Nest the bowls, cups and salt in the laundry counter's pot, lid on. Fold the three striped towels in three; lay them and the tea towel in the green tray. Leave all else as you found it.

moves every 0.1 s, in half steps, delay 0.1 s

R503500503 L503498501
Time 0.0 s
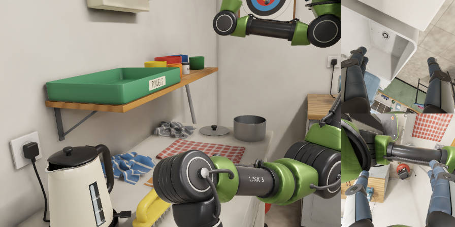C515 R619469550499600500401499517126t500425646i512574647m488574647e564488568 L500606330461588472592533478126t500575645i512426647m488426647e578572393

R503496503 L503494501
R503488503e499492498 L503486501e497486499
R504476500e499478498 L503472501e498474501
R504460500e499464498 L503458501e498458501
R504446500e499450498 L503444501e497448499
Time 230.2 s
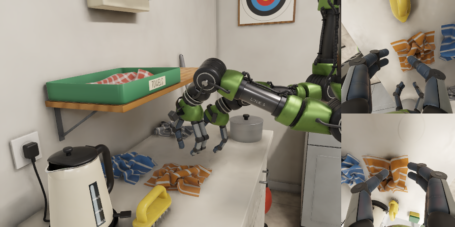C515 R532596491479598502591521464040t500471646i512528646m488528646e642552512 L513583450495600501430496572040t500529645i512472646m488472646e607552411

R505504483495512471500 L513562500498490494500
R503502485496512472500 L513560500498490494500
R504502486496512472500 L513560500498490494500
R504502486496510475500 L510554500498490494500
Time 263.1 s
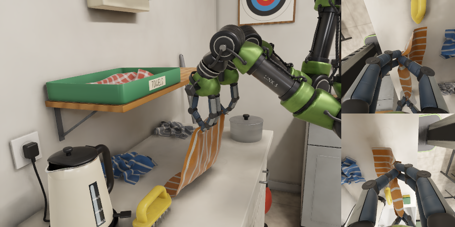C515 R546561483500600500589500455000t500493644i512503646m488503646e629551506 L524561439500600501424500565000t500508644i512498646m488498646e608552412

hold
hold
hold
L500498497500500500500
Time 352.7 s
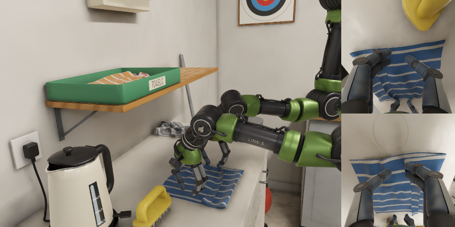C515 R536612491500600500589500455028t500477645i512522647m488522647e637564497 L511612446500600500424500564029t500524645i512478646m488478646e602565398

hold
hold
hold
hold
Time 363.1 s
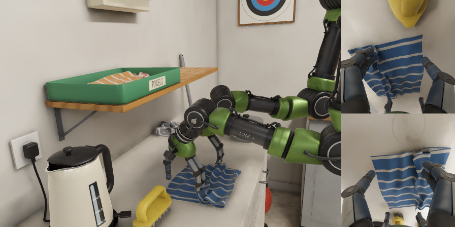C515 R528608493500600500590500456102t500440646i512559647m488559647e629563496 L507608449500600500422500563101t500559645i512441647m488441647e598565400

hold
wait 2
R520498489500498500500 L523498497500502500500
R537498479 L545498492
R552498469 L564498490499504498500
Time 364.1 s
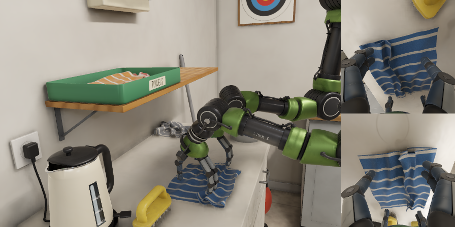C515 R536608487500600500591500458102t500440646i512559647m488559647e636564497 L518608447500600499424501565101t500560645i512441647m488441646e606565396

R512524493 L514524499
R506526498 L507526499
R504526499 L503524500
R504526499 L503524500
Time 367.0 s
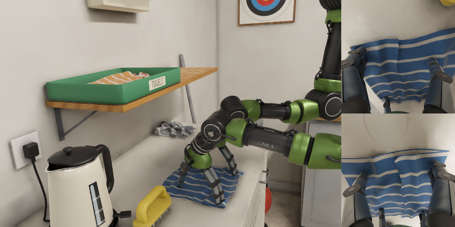C515 R536617487501600500591499458126t500425645i512575647m488574647e637564497 L519617448500600499424501566126t500576645i512426645m488426646e607564395

Rm500499500 Lm500501500
hold
Rt500502501 Li500501501
hold
Rt500502502
R503496500i500499501 L503496500
R503488500 L503488500i500501500
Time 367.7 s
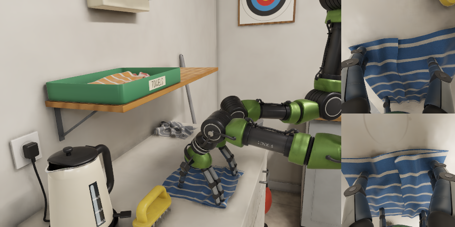C515 R536617487501600500591500458126t500425645i512574646m488574646e637564497 L519617448500600499424501566126t500574646i512426647m488426646e607564395

R503482500i500500501 L503480500
R502476499t500501500m500501500 L502476499t500501500
R502478499t500498499 L502478499
Ri500500499
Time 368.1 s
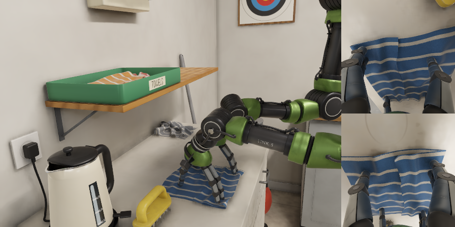C515 R537614487501600500591499458126t500427647i512574647m488574646e637564497 L519615448500600499424501565126t500575646i512427647m488426646e607564395

Rt500498499 Li500499500
hold
Ri500501500
hold
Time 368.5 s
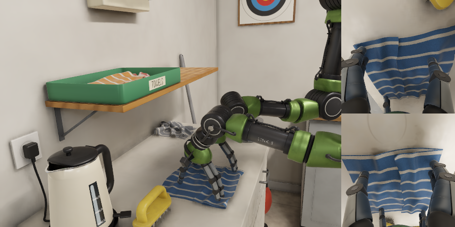C515 R536613487501600500591499458126t500425646i512575646m488574646e637564497 L519613448500600499424501565126t500575646i512426647m488426646e607564395

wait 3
L501500502
R500500500
hold
L500498500
hold
R503498500
hold
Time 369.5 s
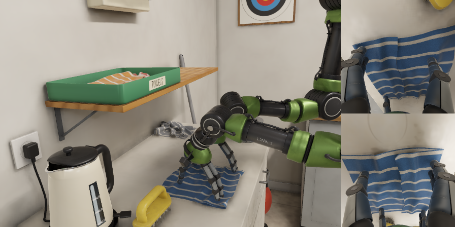C515 R536613487501600500591499458126t500425646i512574647m488574646e636564497 L519613449500600499424501565126t500575646i512426647m488426646e607564395

R501496502t500505500i500495500m500494500 Lt500495500i500505500m500505500
R500492503t500512500i500488500m500488500 L498494501t500488500i500512500m500512500
R495488504m500488500 L494488502m500512500
R491480507t500510499i500490499m500489499 L488478504t500489499i500510499m500511499
R487474510t500510500i500489500m500489500 L484474505t500489500i500510500m500511500
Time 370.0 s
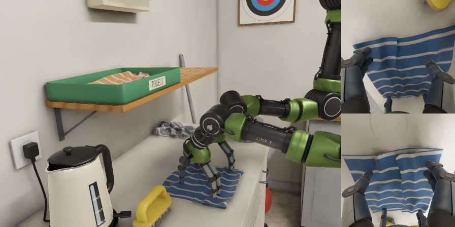C515 R536612487501600500591499458110t500436646i512563647m488563647e636564497 L518613449500600499424501565110t500564646i512437647m488438647e606564395

R484474512t500511500i500489500m500488500 L481472505t500489500i500511500m500512500
R483476514t500511500i500488500m500488500 L478476505t500488500i500511500m500513500
R483484514t500511500i500489500m500488500 L478482505500498500500t500489500i500511500m500512500
R483490514t500511500i500489500m500488500 L475490504t500489500i500511500m500512500
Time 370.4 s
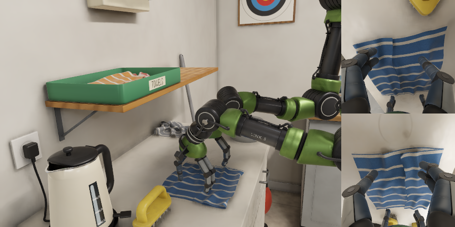C515 R533608489501600500591499458081t500450646i512549647m488547647e633564496 L514608450500600499424501565080t500550646i512451647m488454646e603565397

R483496514t500511500i500488500m500488500 L477496503499498498500t500488500i500511500m500512500
R483498514t500511500i500488500m500488500 L477498503t500488500i500511500m500512500
R483498514500502500500t500511500i500488500m500488500 L477498503500498500500t500488500i500512500m500512500
R483498514t500512500i500488500m500488500 L477498503500498500500t500488500i500512500m500511500
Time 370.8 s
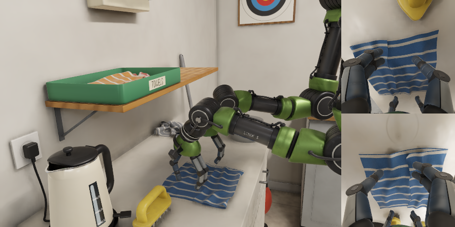C515 R530608492501600500591499458055t500463646i512536647m488534647e630563496 L511608450501600499424502565054t500536646i512463647m488467647e599565399

R483498514t500511500i500489500m500495500 L477498503t500495500i500512500m500505500
R484500512t500506500i500495500m500495500 L475498504500498500500t500494500i500506500m500505500
R484500512m500499500 L478500505t500499500i500501500m500501500
R484500512499502498500t500508498i500495499m500492499 L478500505500498500500t500491498i500505499m500507499
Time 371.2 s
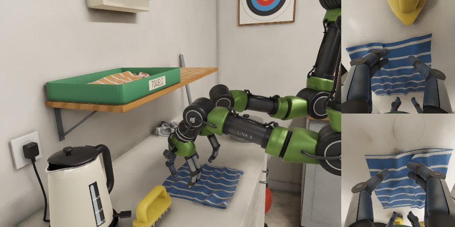C515 R527608493501600500590499457038t500472646i512527647m488527647e628563496 L507608451501600499423502564039t500529646i512473647m488473647e596565401

R483498514t500502500i500499500m500499500 L478500505t500499500i500502500m500501500
R483498514t500507498i500495499m500496499 L477498503500498500500t500492498i500507498m500506499
R484498515t500498500i500501500m500501500 L477498503t500501500i500501500m500499500
R483498514t500498500 L477498503499498498500t500501500i500499500
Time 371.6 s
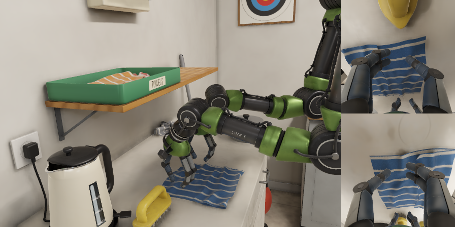C515 R524608496502600499590498457029t500477645i512524646m488524646e625562497 L503608452502600499423502563028t500523644i512477646m488478646e592565403

R483498514 L477498503i500498501
R484500512500502500500i500501500 L477498503500498500500t500502501
R486500514 L477498503500498500500
R486500514 L477500503
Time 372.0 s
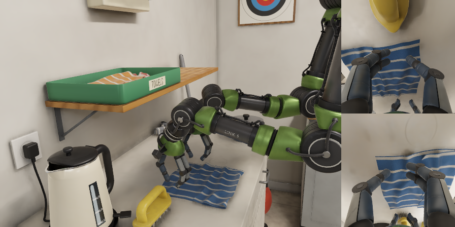C515 R521608498502600499590498456033t500474645i512525646m488524646e622562497 L499608452502600499422503563033t500526645i512475647m488476646e589564404

R484500512 L478500505498498501500
R484500512 L478500505498498501500
R483502511 L479502506
R484504512500502500500 L481504508500498500500
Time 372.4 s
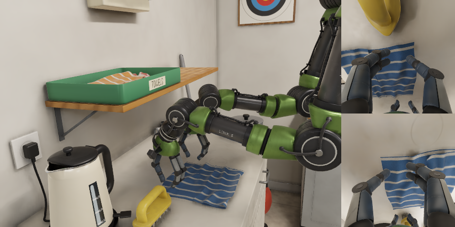C515 R519608500502600499590498456033t500474645i512525646m488524646e620561497 L496608453502600498421503562034t500526646i512475647m488476646e586564406

R483506511 L481506508
R485506510 L483508508
R488508507 L488508507
R491506505 L491504505
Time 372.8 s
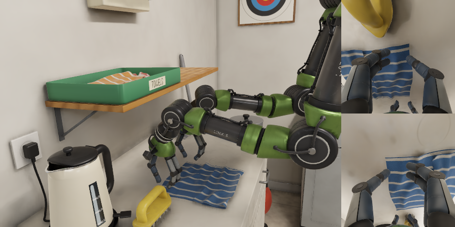C515 R516609502502600499589497455033t500474645i512525646m488524646e617560498 L492610454502600498421503561034t500526646i512475647m488476646e582563407

L497502502
hold
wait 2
R501504502 L502506503
R501512502 L504514505
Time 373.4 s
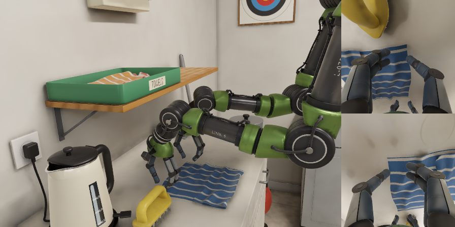C515 R515610502502600499589498455033t500474645i512525646m488524646e616560498 L491610455502600498421503561034t500526646i512475647m488476646e582563408

R498522501 L503524508
R498530501 L503530508
R498530501 L502530506
R501528502 L501526504
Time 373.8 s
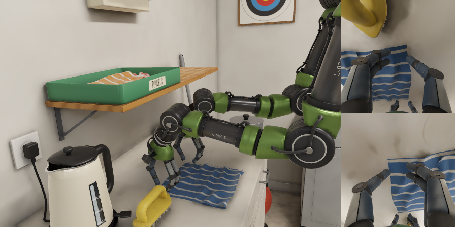C515 R514613502502600499589497455033t500474645i512525646m488524646e616560498 L491613455502600498421503561034t500526646i512475647m488476646e582563408

R503520500 L501520502
R503514500 L503514500
R503508500 L503508500
hold
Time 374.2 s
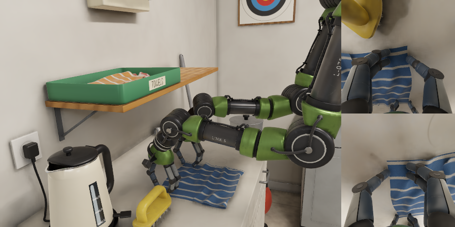C515 R514616502502600499589498455033t500474645i512525646m488524646e615559498 L491617456502600498421503561033t500526645i512475647m488476646e582563408

hold
hold
R504504499t500504500i500496500m500496500 L506504498t500495500i500505500m500504500
R506504498 L508504497
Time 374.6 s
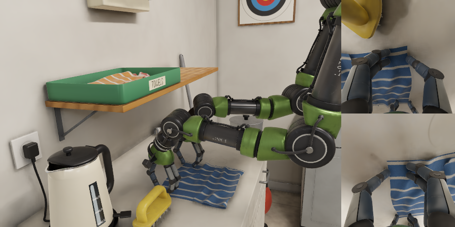C515 R514617502502600499589498455033t500475645i512525646m488524646e615559498 L491617456502600499421502561033t500525645i512476647m488476646e582563408

R510504497499500498500 L509504495i500506500
R512504496t500504500i500496500m500496500 L511504494t500495500i500506500m500504500
R512504496498500497500i500496500m500496500 L511504494498500497500t500495500i500505500m500504500
R512504496t500504500i500496500m500496500 L511504494t500495500i500505500
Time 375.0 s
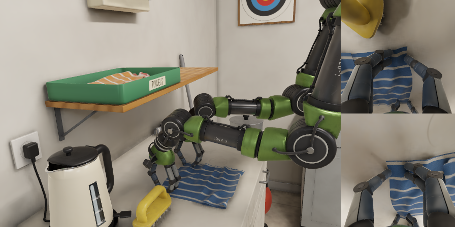C515 R515617502502600499589498455024t500478645i512520646m488519646e616560498 L492617456502600498421502561022t500521645i512482647m488481646e583563407

R510504497i500496500m500496500 L508504494t500495500i500505500m500504500
R510504497499500496500t500504500i500496500m500496500 L508506494498500497500t500495500i500505500m500504500
R510504497i500496500m500496500 L508506494t500495500i500505500m500504500
R510504497t500504500i500496500m500496500 L511506494t500495500i500505500m500504500
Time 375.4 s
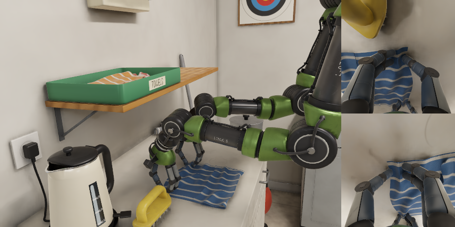C515 R516617502503600498589497455018t500480645i512516646m488515646e617560498 L492617455502600498421503561014t500517645i512487647m488485646e583563407

Ri500496500m500496500 Lt500495500i500505500m500504500
R508504497t500504500i500496500m500496500 Lt500495500i500506500m500504500
Ri500496500m500496500 Lt500495500i500506500m500504500
Rt500504500i500496500m500496500 Lt500495500i500505500m500504500
